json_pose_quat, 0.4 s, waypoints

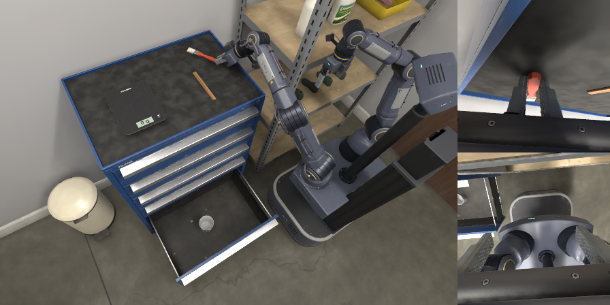R 307 41 996, 0 0 -100, 0 -100 0, 110. L 635 383 979, 59 37 -72, -53 85 0, 15. Camera -128 889 1795, 38 -32 -87, -53 -84 8
{"right": {"position": [0.307, 0.041, 0.996], "rotation": [0.001, 1.000, 0.000, -0.001], "gripper": 0.110}, "left": {"position": [0.635, 0.383, 0.979], "rotation": [0.361, -0.254, 0.891, 0.105], "gripper": 0.015}}

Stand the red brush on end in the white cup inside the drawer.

{"right": {"position": [0.306, 0.041, 0.996], "rotation": [0.000, 1.000, 0.000, -0.001]}, "left": {"position": [0.613, 0.369, 1.030], "rotation": [0.362, -0.253, 0.891, 0.104], "gripper": 0.000}}
